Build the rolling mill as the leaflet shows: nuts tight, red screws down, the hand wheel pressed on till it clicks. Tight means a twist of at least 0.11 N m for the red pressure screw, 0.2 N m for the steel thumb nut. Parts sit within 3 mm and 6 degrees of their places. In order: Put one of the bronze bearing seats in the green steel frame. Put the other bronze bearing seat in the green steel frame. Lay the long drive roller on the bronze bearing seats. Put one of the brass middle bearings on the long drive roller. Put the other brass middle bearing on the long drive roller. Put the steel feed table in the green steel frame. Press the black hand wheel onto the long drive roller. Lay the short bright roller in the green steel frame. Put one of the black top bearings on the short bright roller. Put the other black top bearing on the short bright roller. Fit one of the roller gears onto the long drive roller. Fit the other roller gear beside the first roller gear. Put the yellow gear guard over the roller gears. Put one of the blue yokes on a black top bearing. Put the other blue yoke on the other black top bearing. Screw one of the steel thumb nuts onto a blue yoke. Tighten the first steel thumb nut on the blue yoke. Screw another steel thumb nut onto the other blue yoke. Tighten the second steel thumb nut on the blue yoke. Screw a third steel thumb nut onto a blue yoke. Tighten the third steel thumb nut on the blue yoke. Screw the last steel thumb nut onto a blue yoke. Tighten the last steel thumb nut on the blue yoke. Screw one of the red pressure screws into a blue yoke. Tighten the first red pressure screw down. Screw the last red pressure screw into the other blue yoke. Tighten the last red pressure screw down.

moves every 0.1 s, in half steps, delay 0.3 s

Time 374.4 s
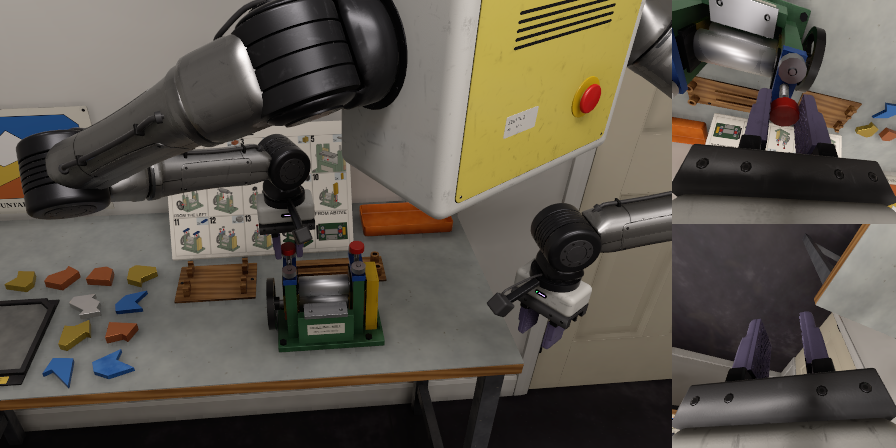C535 R578663408500600499437500578032e657598419 L479660455500600500400500494026e413593411

L498502499499602502500
L498502499499602502500
L497502501499602502500e503456543
L497502501500602500500
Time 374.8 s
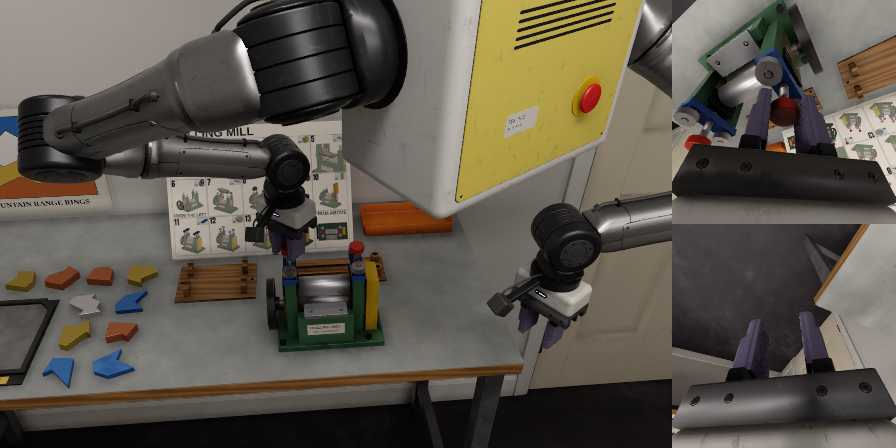C535 R578663408500600499437500578032e657598419 L479660455500600500419500558026e411585419

L497502501500602500500
L497502501501602503500e505478524
L497502501501602503500e500494507
L497500501502602501500e500500500
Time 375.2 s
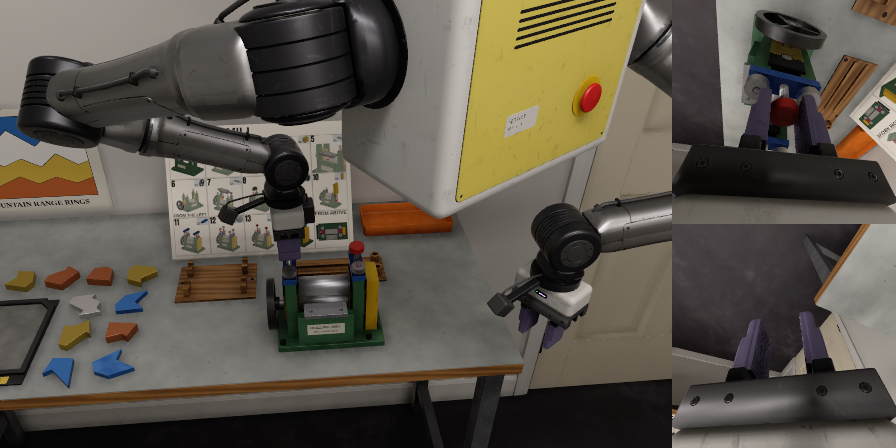C535 R578663408500600499437501578032e657598419 L479660455500600500493500600026e412576427

L497500501500602500500e500508493
L499500502500602500500e499506495
L499500502502602501500e500500500
L499500502502602501500e499502497
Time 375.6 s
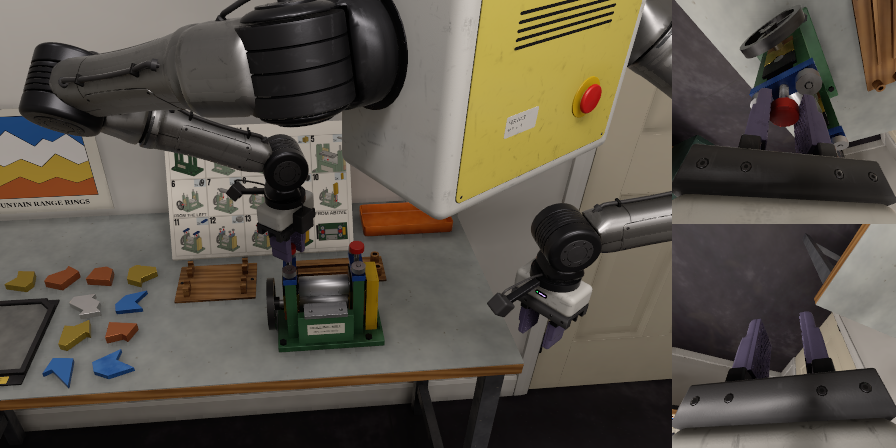C535 R578663408500600499437501578032e657598419 L479660455500600500566500575026e412573431

L499500502500602500500e499502497
L499500502500602500500e501498503
L499500502500602500500e502498504
L499500502500602500500
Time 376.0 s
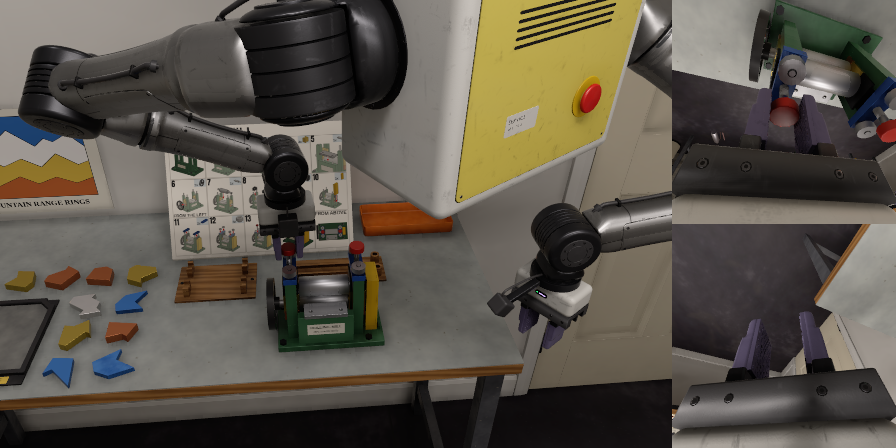C535 R578663408500600499437501578032e657598419 L479660455500600500600500507026e412573430

L499500502500602500500
L501500503500594500500
L499500502500558500500
L499500502500520500500
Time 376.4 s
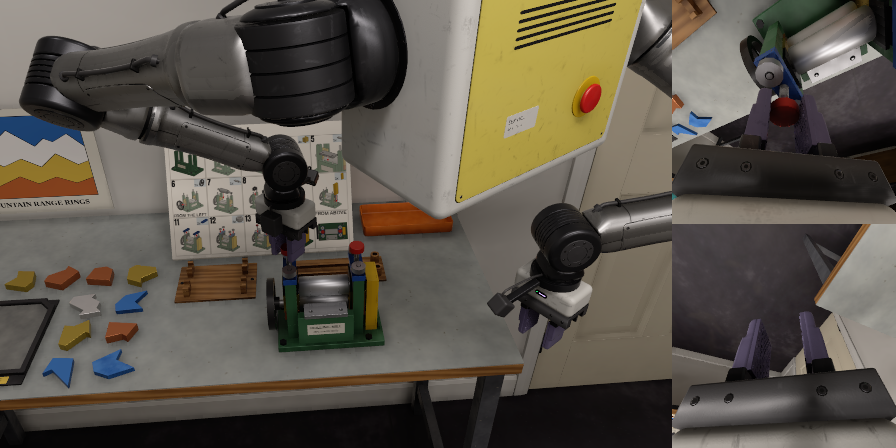C535 R578663408500600499437501578032e657598419 L478660455500600500576500435026e413571432

hold
hold
L499500502500500500515
L499500502500500500509
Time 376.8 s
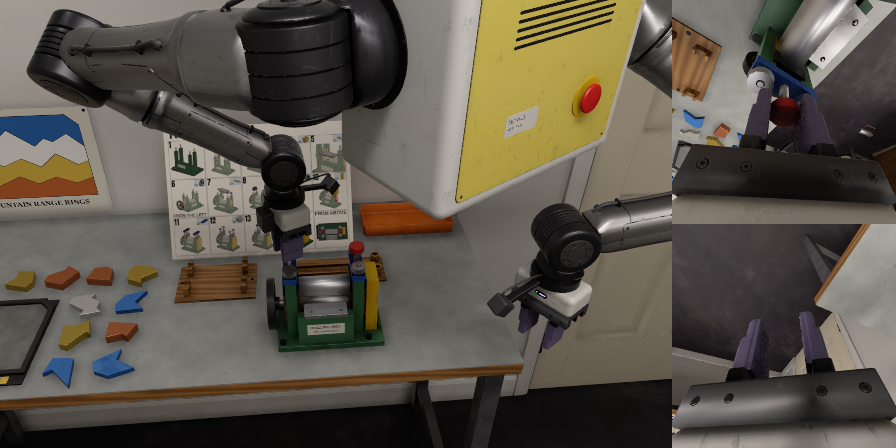C535 R578663408500600499437501578032e657598419 L478660455500600500548500412026e415565438

hold
hold
hold
hold
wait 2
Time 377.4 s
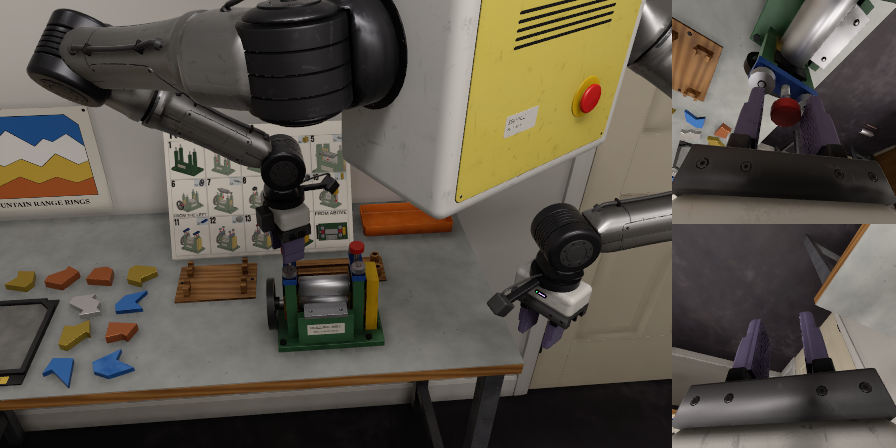C535 R578663408500600499437501578032e657598419 L478660455500600500548500412037e415565438

L501500498500476500500
L503500499500434500500
L501500498500406500500
L500502500500398500500
L499502502502398501500
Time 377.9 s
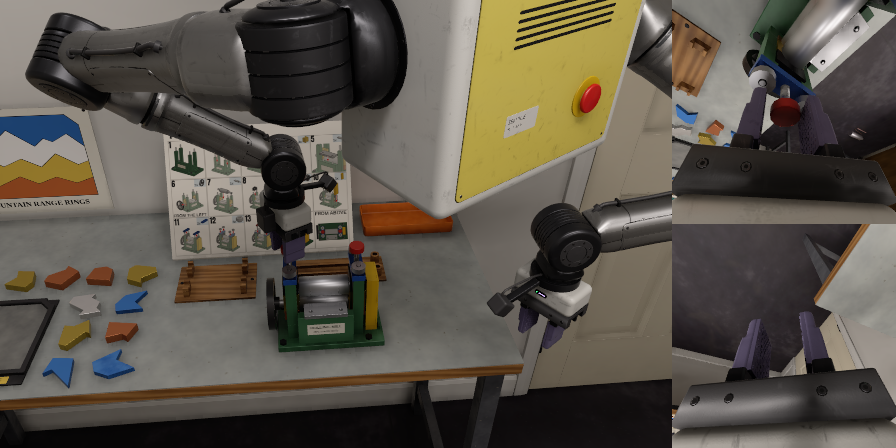C535 R578663408500600499437501578032e657598419 L478660455500600500554500416035e415566437

L500500500502398501500
L500500500500398500500
L500500500500398500500
L500500500500398500500
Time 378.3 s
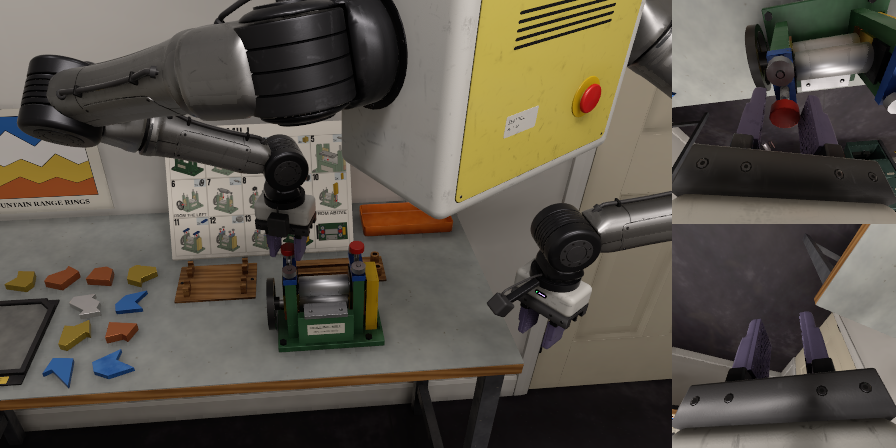C535 R578663408500600499437501578032e657598419 L478660455500600500597500475035e412576428

L500500500500398500500
L500502500502398501500
L500502500502398501500
L501500498500398500500
